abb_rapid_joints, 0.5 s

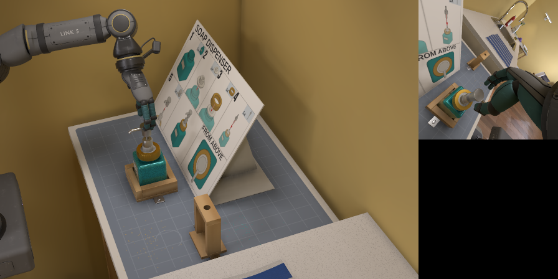R joints 119 -43 97 75 8 89 72, 487 -5 200, -6 2 -100, 4 -100 -2, 44, tips 13 11 104, 20 68 105, 6 68 105. Torso joints 445. Base. Camera 230 -1149 1069, 27 73 -63, 94 -35 -1
MoveAbsJ [118.9,-43.4,97.5,74.8,7.9,88.6,72.1], vmax, fine, tool0;
g_MoveTo 43.7;
Set_thumb [13.0,11.4,104.0];
Set_index [20.1,67.8,105.3];
Set_middle [5.7,67.6,105.1];
Set_torso [445.1];
Set_base [0.0,0.0,0.0];

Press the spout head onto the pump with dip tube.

MoveAbsJ [105.1,-34.9,87.0,78.1,-0.1,94.5,70.8], vmax, fine, tool0;
g_MoveTo 44.8;
Set_thumb [13.1,10.7,104.0];
Set_index [20.1,68.2,105.3];
Set_middle [5.6,68.0,105.0];
Set_base [0.1,0.0,0.0];
